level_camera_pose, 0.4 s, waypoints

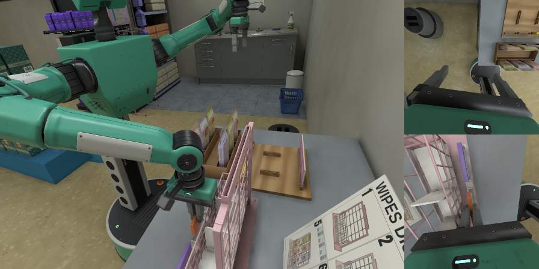R -55 464 371, 1 100 0, -94 1 34, 7. L 158 169 1043, 0 100 0, -49 0 -87, 110. Base. Camera 562, -5 51 86, 100 9 0
R486616343501600500406501534007 L539542511500600500451500413110 B500500500

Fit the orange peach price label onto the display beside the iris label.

R486618343501600500406501534000
